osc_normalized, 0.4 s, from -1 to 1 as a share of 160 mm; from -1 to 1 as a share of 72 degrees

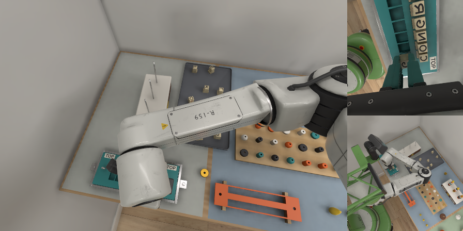R 516 257 855, 0 0 -100, 100 1 0, 15. Base. Head 11 64. Camera 503 207 1350, 43 8 -90, 19 -98 0

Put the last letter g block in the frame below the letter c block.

[0.006, -0.003, -0.031, 0.000, 0.000, 0.008, 0.83, 0.000, 0.000, 0.000, 0.000, 0.000]
